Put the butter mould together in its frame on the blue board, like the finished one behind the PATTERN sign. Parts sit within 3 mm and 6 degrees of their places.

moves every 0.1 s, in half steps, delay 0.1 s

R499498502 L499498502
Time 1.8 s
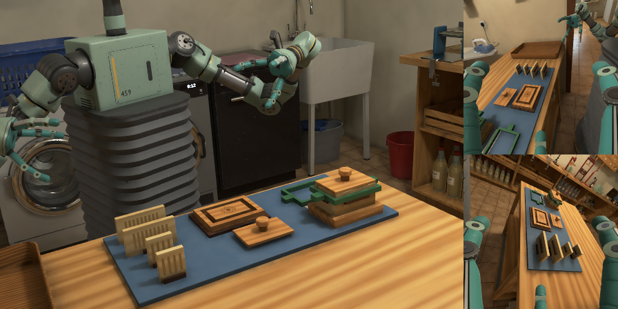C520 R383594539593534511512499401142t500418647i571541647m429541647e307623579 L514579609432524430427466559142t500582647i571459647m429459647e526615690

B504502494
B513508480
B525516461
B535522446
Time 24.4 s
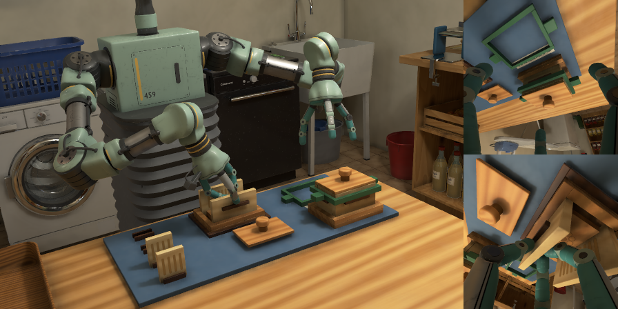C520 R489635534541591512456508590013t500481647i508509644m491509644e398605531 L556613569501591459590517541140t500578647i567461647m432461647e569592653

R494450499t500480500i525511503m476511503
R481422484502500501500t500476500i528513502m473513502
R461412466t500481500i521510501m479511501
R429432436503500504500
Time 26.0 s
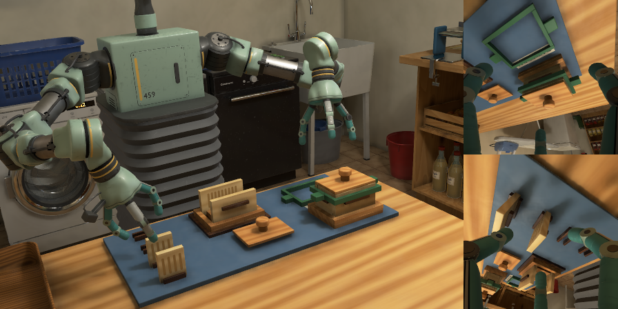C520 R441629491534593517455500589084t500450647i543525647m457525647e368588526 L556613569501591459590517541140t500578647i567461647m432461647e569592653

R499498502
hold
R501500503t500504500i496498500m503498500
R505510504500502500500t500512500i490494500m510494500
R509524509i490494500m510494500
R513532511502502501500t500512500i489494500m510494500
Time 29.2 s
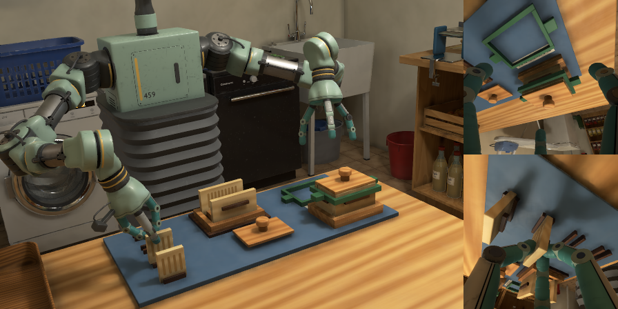C520 R445635494534593517457500590006t500485647i506507644m495507643e370591526 L556613569501591459590517541140t500578647i567461647m432461647e569592653

R546434556498534499500e516504499
R566440579498548499500e530520501
R578448591498558499500i479484481
R582454593498566499500m520484482
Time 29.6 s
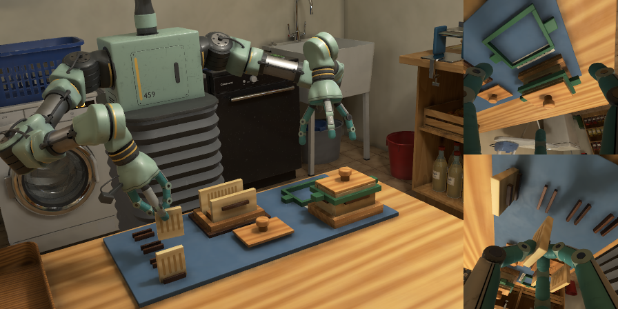C520 R454623504536593507479501598006t500485646i505507643m495507643e373592526 L556612569501591459590517541140t500578647i567461647m432461647e569592653

R583458596498574499500e571496492
R584458596498578499500e583466485
R584458596498580499500e600438482
R584458596500580500500e618418486
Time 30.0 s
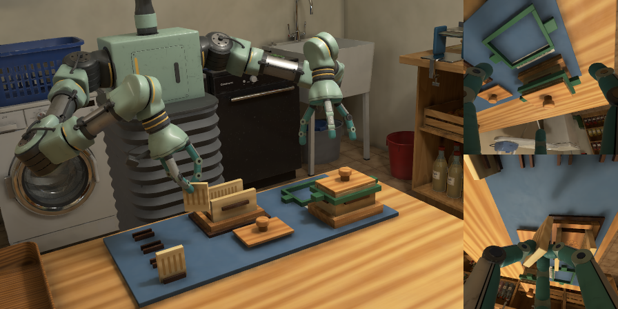C520 R468616518536593491518502598006t500485646i505507644m495507643e383591525 L556613569501591459590517541140t500578647i567461647m432461647e569592653

R583460594500578500500e637402497
R583460594499576502500t500525485e646392511
R583464594497572501500e651392529
R581478590499566502500e645408546
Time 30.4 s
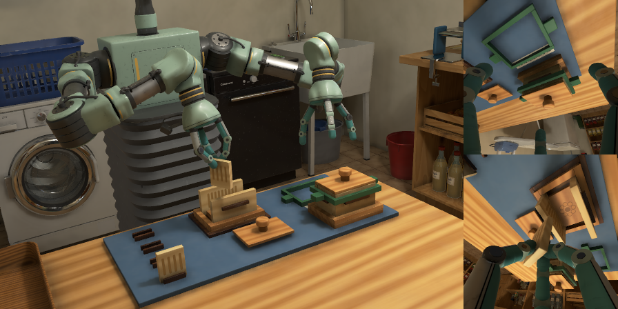C520 R484609535527593474562504578006t500485646i505507644m495507643e406574523 L556613569501591459590517541140t500578647i567461647m432461647e569593653

R573506582500558500500e629434556
R553530561500544500500e595468548 Le498496499
R525546535500530500500e553502528
R506534510501516498500e521512512
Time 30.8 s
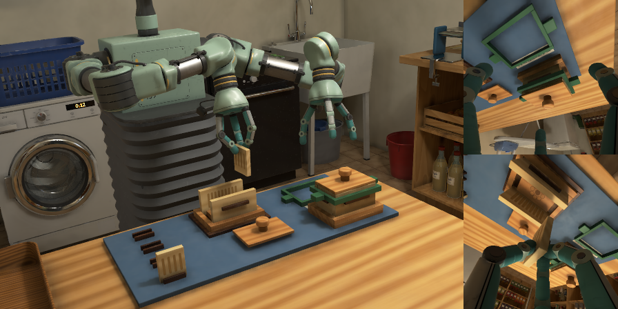C520 R497610550514593465587506550006t500485647i505507644m495507643e430560532 L556613569501591459590517541140t500578647i567461647m432461647e570593653

R495524502
R496510500
hold
hold
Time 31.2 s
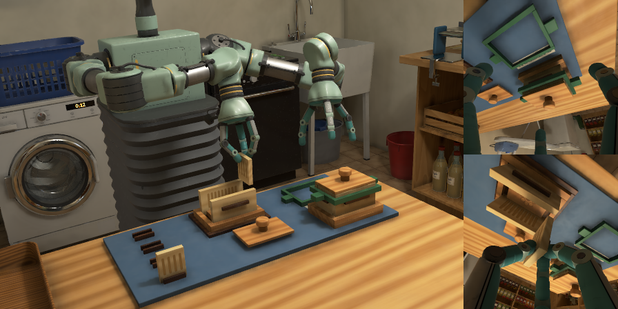C520 R498615551512593464590505543006t500485647i505507643m495507643e433562534 L556613569501591459590517541140t500578647i567461647m432461647e570593652

hold
R494500504501500498500
R492502503502500496500
R492504503
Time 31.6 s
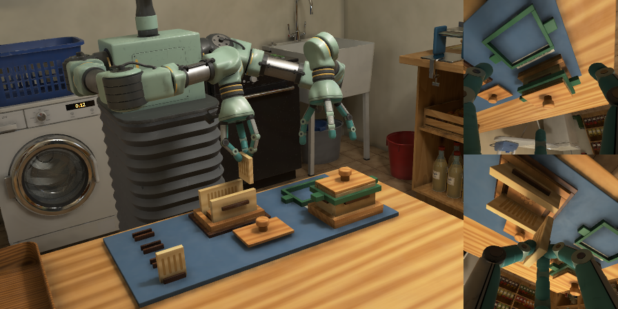C520 R498615551512593464590505544006t500485647i505507643m495507643e432562534 L556613569501591459590517541140t500578647i567461647m432461647e570593653

R496506500
R497512501
R497518501
R497528501
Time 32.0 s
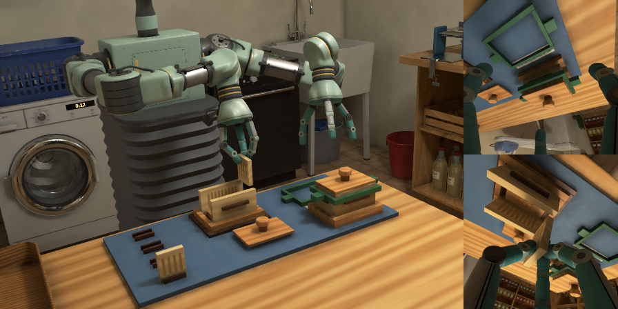C520 R498616551513593465590503544006t500485647i505507643m495507643e432564533 L556613569501591459590517541140t500578647i567461647m432461647e570593653

R497538501
R497548501
R497552501
R497548501
